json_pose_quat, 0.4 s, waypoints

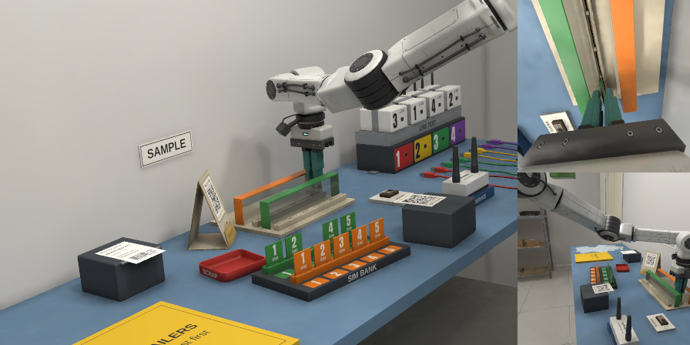R 918 61 70, 0 0 -100, 99 17 0, 11. Base. Camera -553 1436 607, 75 -61 -25, -65 -76 -8
{"arm": {"position": [0.918, 0.061, 0.070], "rotation": [0.000, 0.645, 0.764, -0.002], "gripper": 0.011}, "base": [0.000, 0.000, 0.000]}

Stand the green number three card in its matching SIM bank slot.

{"arm": {"position": [0.917, 0.062, 0.059], "rotation": [0.001, 0.644, 0.765, -0.001]}}
